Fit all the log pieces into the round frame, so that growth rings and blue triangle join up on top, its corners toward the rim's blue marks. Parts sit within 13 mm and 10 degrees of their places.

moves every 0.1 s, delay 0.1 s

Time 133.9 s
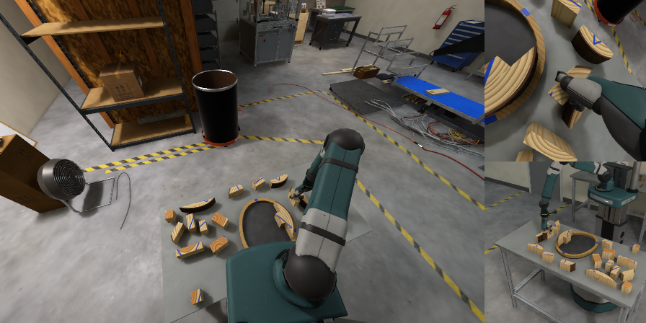C549 R586720363520580443474560576000t566584580i523552577m505552580e571581338

R500493500
R500498500
hold
hold
hold
B498500505
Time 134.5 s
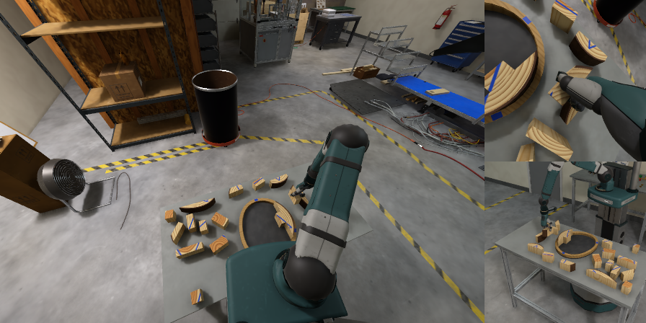C549 R586715363519580443474560576000t566584580i523552577m505552580e570577336

B494500519
B488500537
R499499499 B483499551
B481499556
R499499500 B483499550
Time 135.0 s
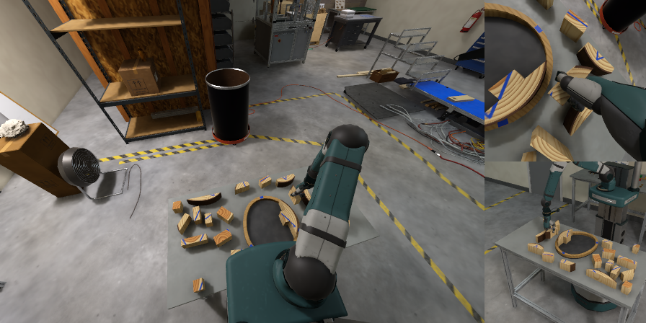C549 R586716363519580443474560576000t566584579i523552577m505552580e570577336

B488500535
R501501501 B495500517
R502501500
hold
hold
